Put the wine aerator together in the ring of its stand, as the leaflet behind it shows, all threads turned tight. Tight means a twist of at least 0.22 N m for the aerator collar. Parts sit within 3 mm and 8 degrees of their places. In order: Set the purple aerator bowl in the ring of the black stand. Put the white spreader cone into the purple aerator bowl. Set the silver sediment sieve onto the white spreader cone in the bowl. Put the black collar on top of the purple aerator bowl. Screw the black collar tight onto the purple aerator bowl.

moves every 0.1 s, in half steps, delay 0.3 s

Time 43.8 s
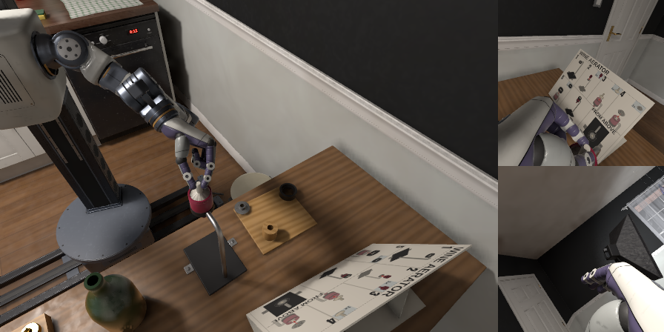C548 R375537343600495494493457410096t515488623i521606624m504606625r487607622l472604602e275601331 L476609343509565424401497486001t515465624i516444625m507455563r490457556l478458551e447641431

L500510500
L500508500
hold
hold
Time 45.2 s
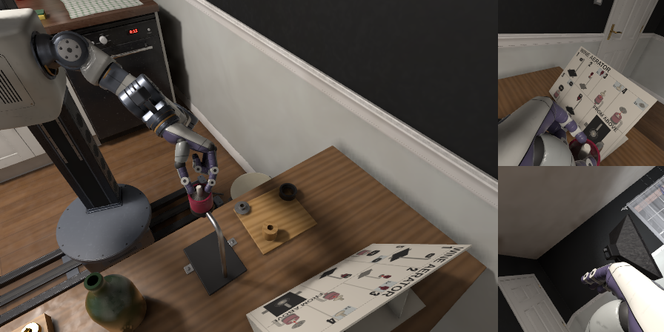C548 R375537343600495494493457410096t515488623i521606624m504606625r487607622l472604602e275601331 L476612343509565424401497486011t515472624i515435625m507456567r490458560l478460555e446642432

L480492552502498500500t500515500i500484500m499499503l500501502
L472522571504496500500i500486500e495520555
L478552576504494502500t500510500m500500501r500500501l501500501e482536574
L490570575504492502500
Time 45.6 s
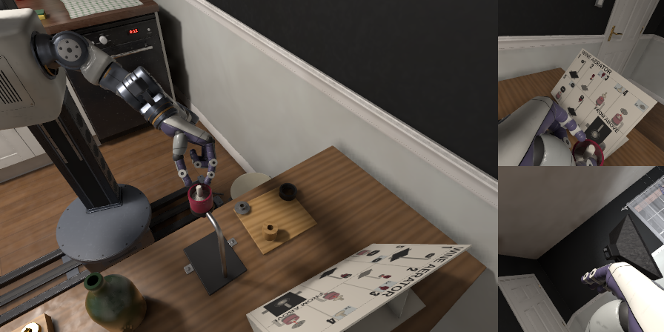C548 R375537343600495494493457410096t515488623i521606624m504606625r487607622l472604602e275601331 L474609349509565424401497486019t515477625i515429625m506457573r490460565l478461559e447642434

L504582572506492501500
L514584569508490499500
L524584566508490499500
L529584562506490501500e449534579
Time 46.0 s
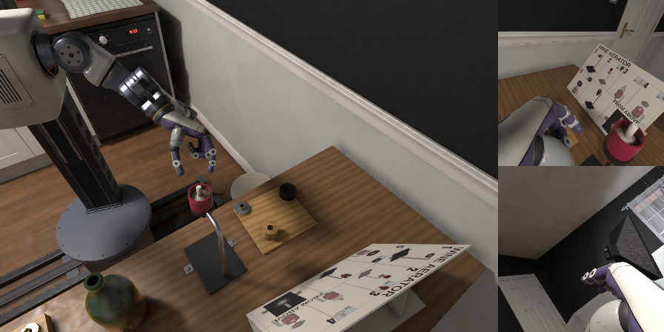C548 R375537343600495494493457410096t515488623i521606624m504606625r487607622l472604602e274601331 L472624366513568427402497480033t515487625i515420625m506457574r490460566l479461560e441651451

L535584559506490501500
L539584555508490499500
L542588549508490499500
L544590540506490499500e455514542
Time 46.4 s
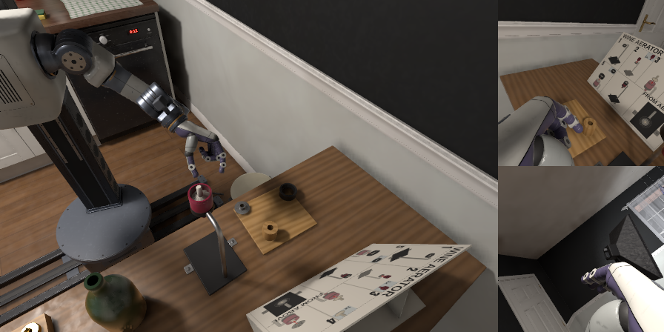C548 R375537344600495494493457410096t515488623i521606624m504606625r487607622l472604602e274601331 L479642379518571432404498473033t515487625i515420625m506457574r490460566l479461560e430659467

L540590527504490500500e464512529
L537588513504492500500e471512515
L526570500e482512500
L513548493502496500500e489508493
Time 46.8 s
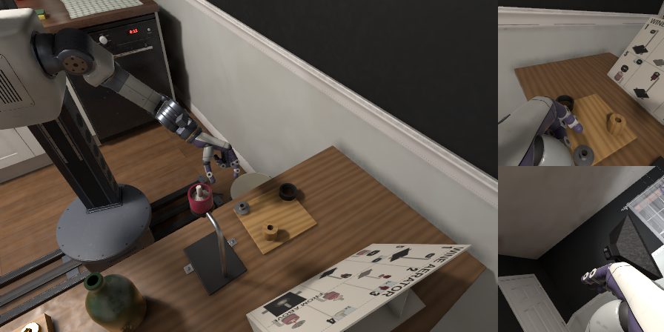C548 R375537343600495494493457410096t515488623i521606624m504606625r487607622l472604602e275601331 L487658386522573436405499467033t515487625i515420625m506457574r490460566l479461560e420662476

L505524492
L502508496
hold
hold
